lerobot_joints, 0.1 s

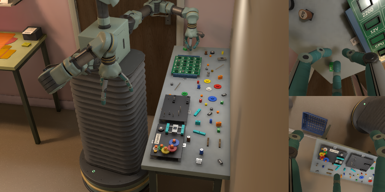R joints 169 77 -130 113 -136 165 52, 285 -443 321, 0 0 -100, 0 100 0, 142, tips 0 -82 147, 71 41 147, -71 41 147. L joints 70 87 -73 101 -125 104 -101, 368 540 52, 0 0 -100, 13 -99 0, 26, tips 0 21 146, 18 -10 147, -18 -10 147. Torso joints 342. Base. Camera 905 -1489 1164, -33 74 -59, 92 38 -4
{"right_j1.pos": 169.2, "right_j2.pos": 77.3, "right_j3.pos": -130.3, "right_j4.pos": 113.2, "right_j5.pos": -135.6, "right_j6.pos": 165.3, "right_j7.pos": 52.2, "right_grip.pos": 100, "right_thumb_x.pos": 0.0, "right_thumb_y.pos": -81.9, "right_thumb_z.pos": 146.7, "right_index_x.pos": 70.7, "right_index_y.pos": 40.8, "right_index_z.pos": 146.7, "right_middle_x.pos": -70.7, "right_middle_y.pos": 40.8, "right_middle_z.pos": 146.7, "left_j1.pos": 69.6, "left_j2.pos": 86.9, "left_j3.pos": -73.3, "left_j4.pos": 101.3, "left_j5.pos": -124.7, "left_j6.pos": 104.4, "left_j7.pos": -100.8, "left_grip.pos": 18, "left_thumb_x.pos": 0.0, "left_thumb_y.pos": 21.3, "left_thumb_z.pos": 146.5, "left_index_x.pos": 18.4, "left_index_y.pos": -10.5, "left_index_z.pos": 146.7, "left_middle_x.pos": -17.9, "left_middle_y.pos": -10.1, "left_middle_z.pos": 146.8, "t1.pos": 341.6, "forward.pos": 0.0, "left.pos": 0.0, "turn_left.pos": 0.0}

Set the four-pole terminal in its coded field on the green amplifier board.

{"right_j1.pos": 169.3, "right_j2.pos": 77.3, "right_j3.pos": -130.4, "right_j4.pos": 113.2, "right_j5.pos": -135.7, "right_j6.pos": 165.3, "right_j7.pos": 52.1, "right_grip.pos": 100, "right_thumb_x.pos": 0.0, "right_thumb_y.pos": -81.8, "right_thumb_z.pos": 146.7, "right_index_x.pos": 70.7, "right_index_y.pos": 40.8, "right_index_z.pos": 146.8, "right_middle_x.pos": -70.7, "right_middle_y.pos": 40.8, "right_middle_z.pos": 146.8, "left_j1.pos": 69.7, "left_j2.pos": 88.6, "left_j3.pos": -73.1, "left_j4.pos": 101.9, "left_j5.pos": -124.2, "left_j6.pos": 104.6, "left_j7.pos": -102.4, "left_grip.pos": 19, "left_thumb_x.pos": 0.0, "left_thumb_y.pos": 21.4, "left_thumb_z.pos": 146.4, "left_index_x.pos": 18.7, "left_index_y.pos": -10.7, "left_index_z.pos": 146.8, "left_middle_x.pos": -18.2, "left_middle_y.pos": -10.3, "left_middle_z.pos": 146.9, "t1.pos": 341.6, "forward.pos": 0.0, "left.pos": 0.0, "turn_left.pos": 0.0}
